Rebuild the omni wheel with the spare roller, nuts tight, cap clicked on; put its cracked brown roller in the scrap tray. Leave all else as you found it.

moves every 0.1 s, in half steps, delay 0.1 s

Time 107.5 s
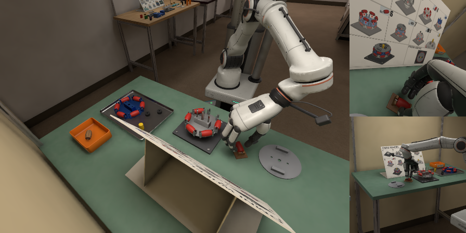C545 R551631340500600500400500491026t521545675i533592677m509592677r486557592l470556583e580549450

R500512502m500502501
Rt499490502
Rt500497500i500501500
Rt500504500i500496500m500497500
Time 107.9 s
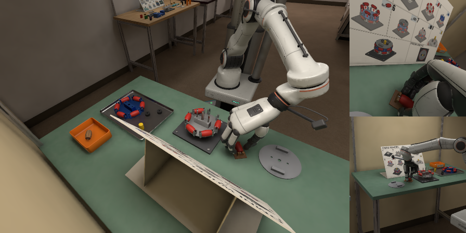C545 R551634340500600500400500491032t521540677i533593678m509593678r486557594l470555584e580549450

Rt500510500i500490500m500492500
Rt500505500i500495500m500496500
Rt500505499i500496499m500497499r500500499l500500499
Rt501511497i499495498m500496498r500500496l500501497
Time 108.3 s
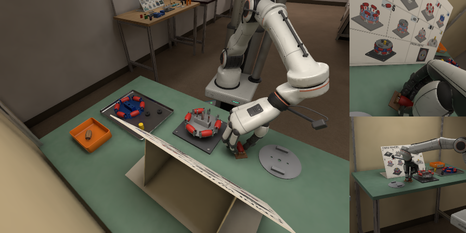C545 R551634340500600500400500491021t521545677i534587679m509588678r486557594l470555584e580549450

Rt502517495i499492497m499493497l501501496
Rr500500496l501501496
R498490502t502517495i499491497m500492497r500500496l501501497
R498482502m500492497r500500496l501501497
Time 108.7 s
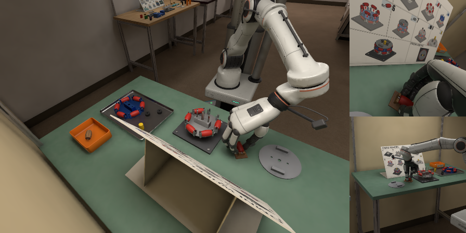C545 R551634340500600500400500491018t521547676i534586678m508587677r486557589l470557580e580549450

R500470502r500501496l500501497
R500466504r500501496l500501497
R500474502
Rr499501496l500501497
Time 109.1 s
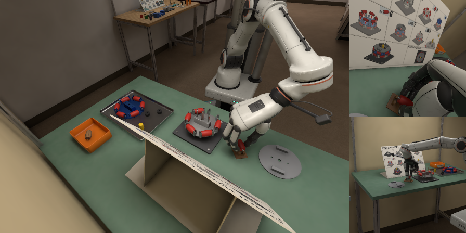C545 R551628340500600500400500491018t521547676i534586678m509587677r486558584l470558576e580548451

hold
hold
R500474504500496504500r500502498l500500499
R500448504502488508500
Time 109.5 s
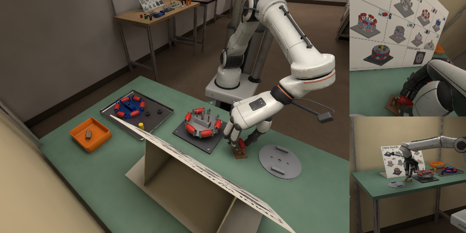C545 R551628340500600500400500491018t521547676i534586678m509587677r486558581l469559573e580548451

R500420506504482510500
R496408514506476512500
R487412534506474514500
R475432558506474516500
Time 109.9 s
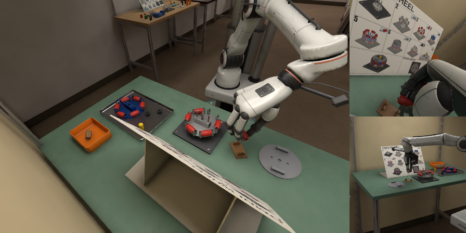C545 R551613341492600502403493478018t521547676i534586678m509587677r486560579l469559572e581545456

R463464577506474516500
R457488591506474516500
R454502597506474516500
R456508597508474516500
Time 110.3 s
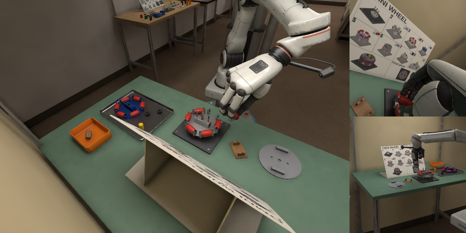C545 R541604359478598504412482456018t521547676i534586678m509587677r486560579l469559572e579537482

R461528587508474514500
R467546571506478514500
R479554544504486510500
R494546516502492504500
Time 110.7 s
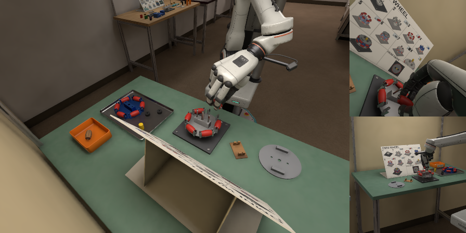C545 R533611376467594503424475440018t521547676i534586678m509587677r486560579l469559572e579536500

R500528502502496502500
hold
R500498502
hold
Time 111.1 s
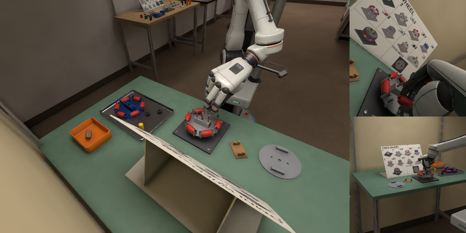C545 R533616377465594503426475438018t521547676i534586678m509587677r486560579l469559572e579536500

R498500502
R498510502500502500500
R498518502500504500500
R500520502
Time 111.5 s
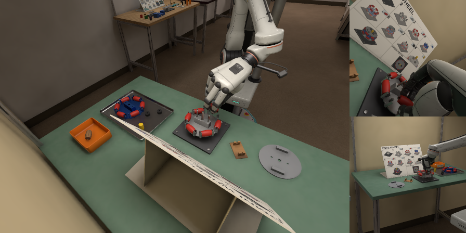C545 R532618377466594503425475438018t521547676i534586678m509587677r486560579l469559572e579536498

R500514500
R500508498
R502504498
R504500498498500500500
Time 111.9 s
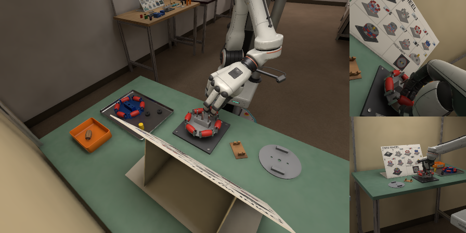C545 R533621376466594504425475439018t521547676i534586678m509587677r486560579l469559572e579536497

R502500498496500498500
R500500500494500496500
R498500504490500494500
R496500506488500492500
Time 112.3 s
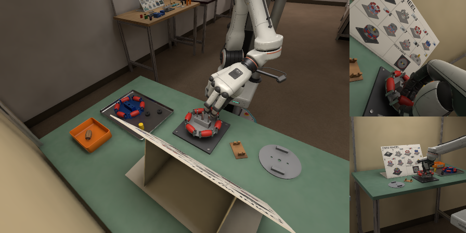C545 R533621376467595500424474440018t521547676i534585678m509587677r486560579l469559572e579536499

R496502506486500490500
R496504506486500490500
R496504506486500490500
R498502504
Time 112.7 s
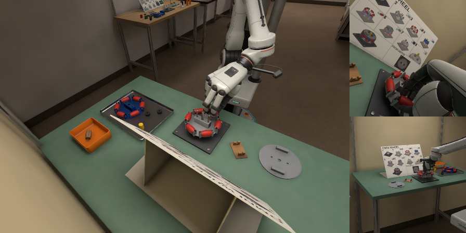C545 R533622376475596491422474442018t521547676i534585678m509587677r486560579l469559572e579536504

hold
hold
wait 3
R498500500
R498502500
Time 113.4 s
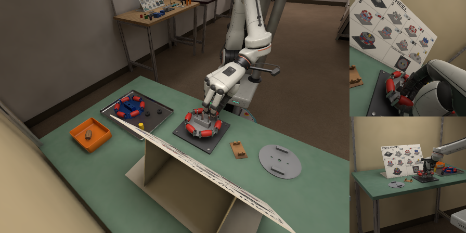C545 R533622376476596489422474443018t521547676i534585678m509587677r486560579l469559572e580536505

hold
hold
R498508502
R496512502t503518494i498493498m500493498r499501500
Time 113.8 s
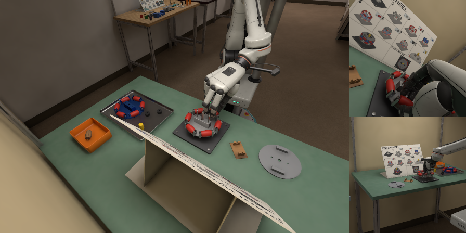C545 R533622376476596489422474443018t521547676i534585678m509587677r486560579l469559572e579536505

R496516504496500498500
R496514504494500496500
R496512504
R498510502500500500500
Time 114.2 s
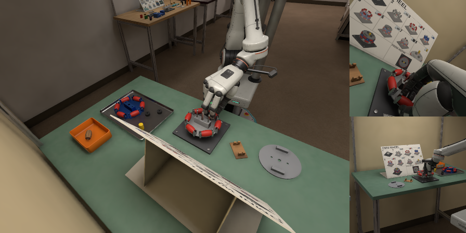C545 R533625377478597486422474444018t521547676i533585678m509587678r485561580l469559572e580536505

R498508500502500502500
hold
hold
Rt501509498i499496499m500496499
Rt500501500i500500501m500499500
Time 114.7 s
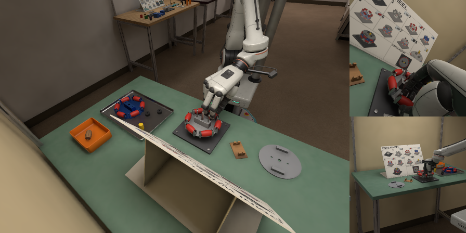C545 R533625377477596487422474443018t521547676i533585678m509587678r485561580l469559572e580536505

Rt500499500i500501500m500501500
Rt500499500i500502500m500502500
R498504502t500498500i500502500m500503500
Rt500498500i500503500m500503500
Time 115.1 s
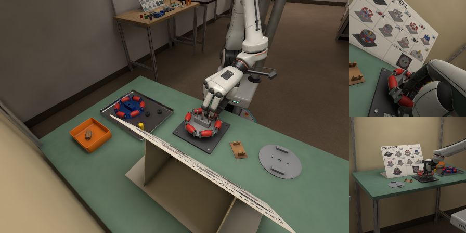C545 R532626377477596487422474443022t521545677i533587678m509588678r485561580l469559572e580536504

Rt500497500i500503500m500503500
Ri500503500r500500504l501498505
Rr500498505l501498504
Rt500499500r500497510l501498508
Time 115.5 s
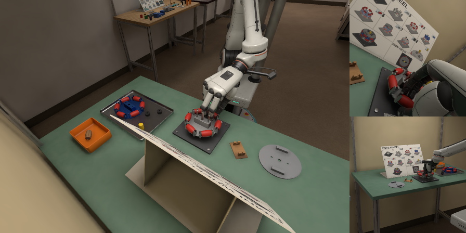C545 R532627377477596487422474443029t521542677i533591678m510592678r485560582l469558575e580536504

R500486502i500501500l500499505
R500464502r500501505l500500504
R492440504502498498500r500500503l501500502
R476418506502496496500l501500502
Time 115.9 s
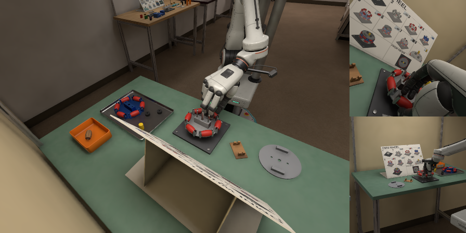C545 R532622377477596487422474443030t521541676i533592678m510592678r486558591l469556582e580536507

R454416513504496494500t500499500i500501500m499501500r500499502l501500502
R428432521504496494500r500499502l501499502
R410456527504496494500t500498500i500502500m500502500
R400472528504494494500
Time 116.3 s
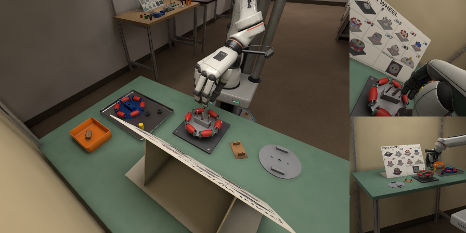C545 R520606380482598489423479440032t521540677i533593678m509593678r486557594l470556584e583537510

R398486530502494496500t501498500m500502500
R396494530502496498500i500501500
R396498530504496498500
R394500530504496496500
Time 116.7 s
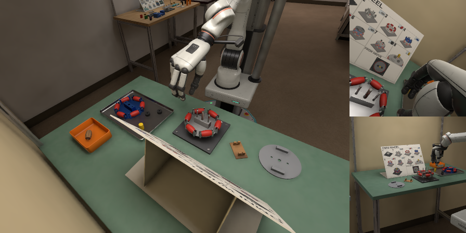C545 R498603386487599491425484436036t521538677i533595678m509595678r486557594l470555585e583536503

R396500530502498496500
R396500530502496498500
R398500530504496498500
R398500530504496496500
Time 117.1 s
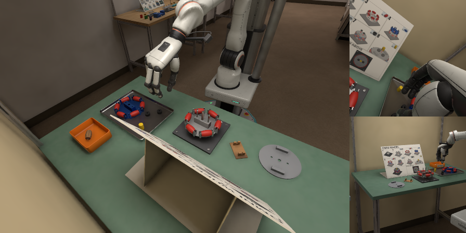C545 R475603393491599493427489433036t522538677i533595678m509595678r486557594l470555585e575536493

R398502530504496496500
R398504530504496496500
R398512530502496498500
R402526528502496498500
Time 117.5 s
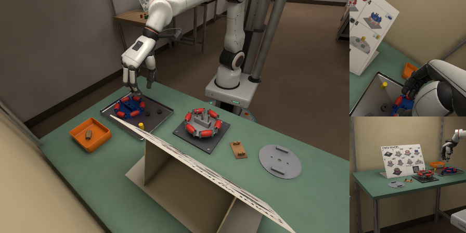C545 R453604399496600497429495430036t522538677i533595678m509595678r486557594l470555585e560538484

R414548525504496496500
R436568519504496496500
R460572511502498498500
R482562506500498500500
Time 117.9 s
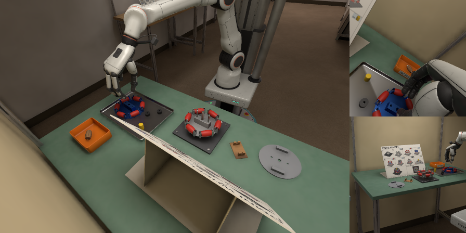C545 R436616404500600499431500427036t522538677i533595678m509595678r486557594l470555585e546544479

R494540502
R502516502500500502500
hold
hold
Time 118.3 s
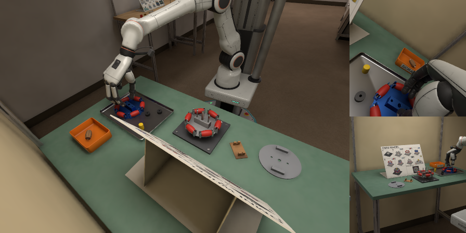C545 R434624404500600500432500427036t522538677i533595678m509595678r486557594l470555585e545544479

hold
hold
hold
R504498500
hold
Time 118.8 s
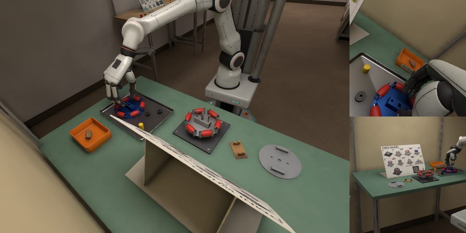C545 R434623404500600500432500427036t522538677i533595678m509595678r486557594l470555585e545544479

hold
R502498502
hold
R502500502t500501500i500499500
R502512502m500499500
R502524502500502500500
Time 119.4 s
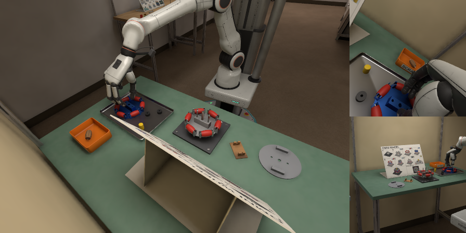C545 R435624404500600500432500427035t522539677i533594678m509595678r486557594l470555585e545544479

R502528502
R502526500
R504524502
R502522502
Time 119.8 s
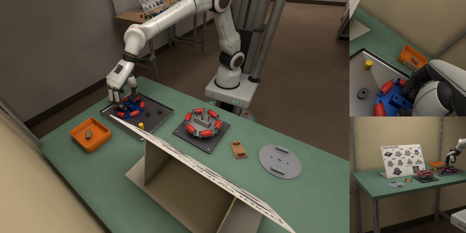C545 R435631404500600500431500427034t522539677i533594678m509594678r486557594l470555585e544545478

R502510500
hold
R502498502
Rt500502500i500496500m500497500
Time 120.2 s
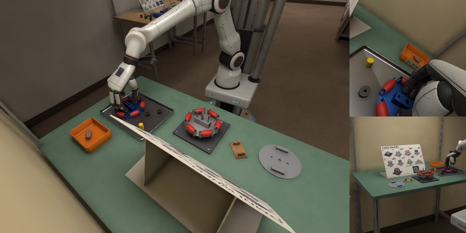C545 R435633404500600500431500427034t522539677i533594678m509594678r486557594l470555585e544545478

Rt500508500i500491500m500492500
Rt500511500i500487500m500488500
Rt500511500i500493500m500489500
Rt499500500i500498499m500499499
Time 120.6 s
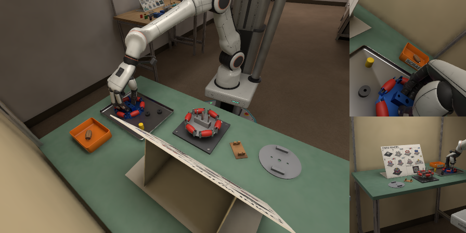C545 R435633404500600500431500427019t522546677i534585679m509585679r486557594l470555585e544545478

Rt501511496i499494497m500496496r500501498l500501498
Rt502522491i498488495m499490494r500500496l501500496
Rt503530488i497484494m499486493r500500496l501501496
R502494500t503529489r500500496l501501496
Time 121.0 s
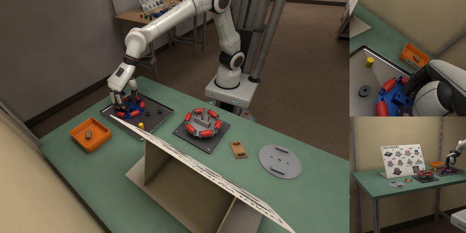C545 R435633404500600500431500427017t522547676i534584678m509585677r486557590l470556581e544545478

R502490500i497484495r500500496l501501496
R500482500r500501496
R500472502m499486494r500501496l500501497
R502466502r500501496l500501497
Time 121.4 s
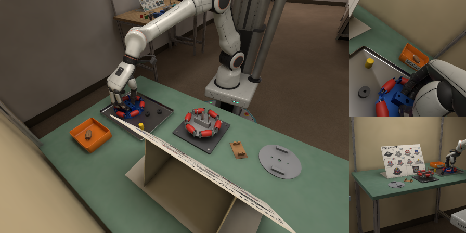C545 R435630404500600500431500427016t522548676i534584678m509585677r486558585l470557577e544544479

R502474502
R502486500r500501496l500501497
hold
R502496500
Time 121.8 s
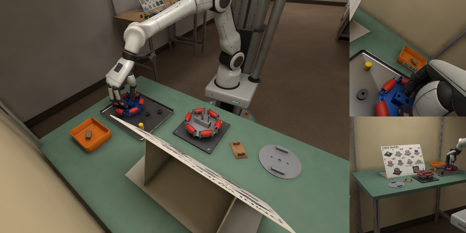C545 R435628404500600500431500427016t522547676i534584678m508585677r486559581l469559573e545544479

R502490502r499502499l500501499
R504470500
R508446498
R522422492500498500500
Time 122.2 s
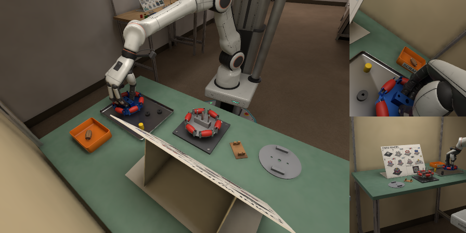C545 R435622404500600499431500427016t522547676i533584678m508585677r486560580l469560572e546544479

R540412485
R562418473500498500500
R581434465502496500500
R593456459
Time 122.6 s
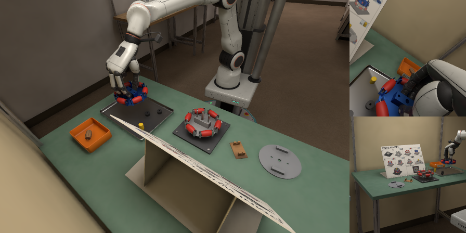C545 R448606399500600500433500426016t522547676i533584678m508585677r486560580l469560572e555540481

R599470458500498500500
R603484456500496498500
R601492458
R603496458500498498500
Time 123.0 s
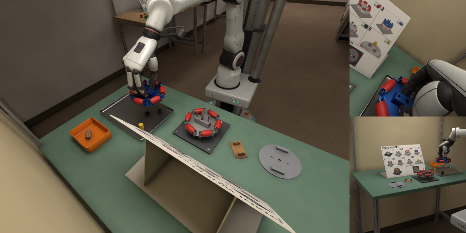C545 R466603390499600500434500425016t522547676i533584678m508585677r486560580l469560572e564538484

R603496458500496498500
R601494458
R601496458
R601496458500496500500
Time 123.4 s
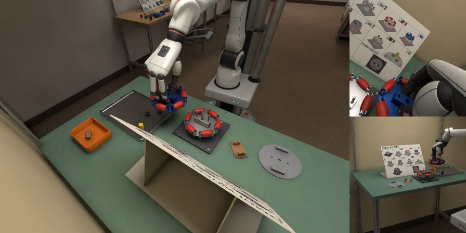C545 R489603381500600500435500424016t522547676i533584678m508585677r486560580l469560572e572536489

R601496458
R597496458498496498500
R591496461
R572500469
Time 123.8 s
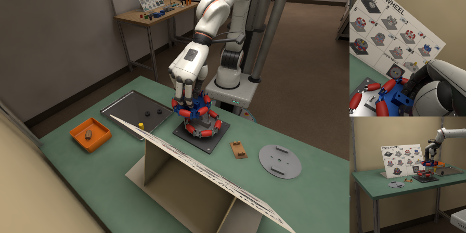C545 R513603370499600500437499422016t522547676i533584678m508585677r486560580l469560572e577536492

R548502481500498498500
R524502490
hold
hold
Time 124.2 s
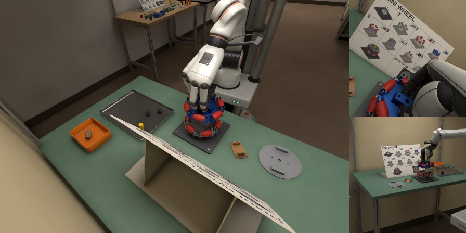C545 R520604367499600500437500422016t522547676i533584678m508585677r486560580l469560572e577536492

hold
hold
Ri497483494m500487495r500501499
R498496504
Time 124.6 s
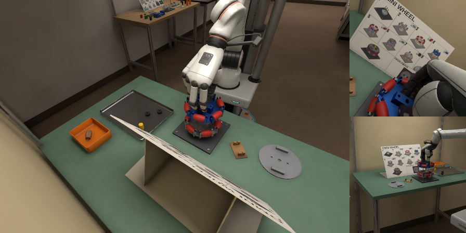C545 R520604367500600500438500422016t522547676i533584678m509585678r486560580l469560572e577536492

R496496504
hold
hold
hold
R504502502498500502500
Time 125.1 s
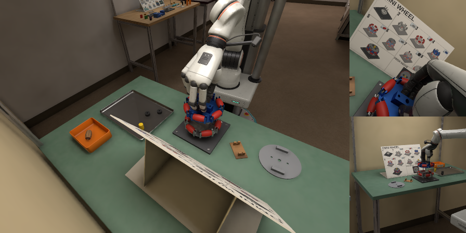C545 R519604367500600500438500422016t522547676i533584678m509585678r486561579l469560572e577536492

R508510502
R504510502498500502500
R498504500
R496500500500496500500
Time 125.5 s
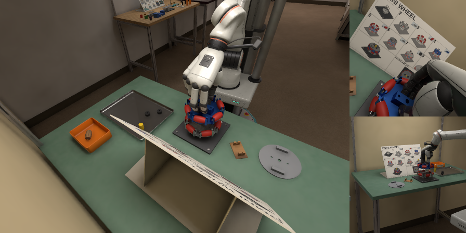C545 R520606367499600499438498422016t522547676i533584678m509585678r486561579l469560572e577536492

R498500502500494500500
R500500504500504500500
R500500504498512500500
R500500500
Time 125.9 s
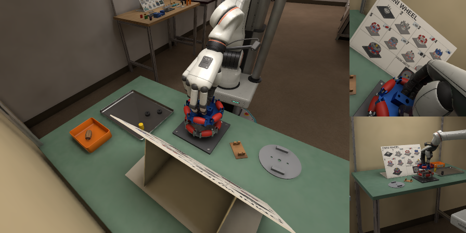C545 R519607367499600499437498422016t521547676i533584678m509585678r486561579l469560572e577536492

R500500500500496500500
hold
hold
R500496502
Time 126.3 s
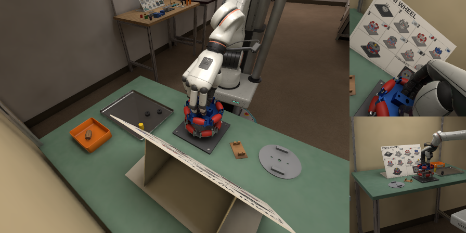C545 R519608367499600499437498422016t521547676i533584678m509585678r486561579l469560572e577536492

hold
R500498502
R502512502
R502526502
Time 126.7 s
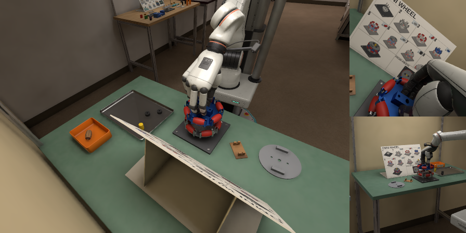C545 R519608367499600499437498422016t521547676i533584678m509585678r486561579l469560572e577536492

R500532502
R500530502
R502522502
R502514502
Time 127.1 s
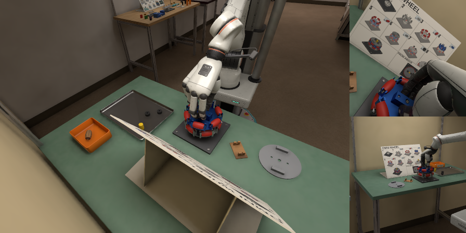C545 R519616367499600499437498422016t521547676i533584678m509585678r486561579l469560572e577536491

hold
hold
hold
R500500500t502515496i499492497m499493497
Rt500499500i500499500m500499500
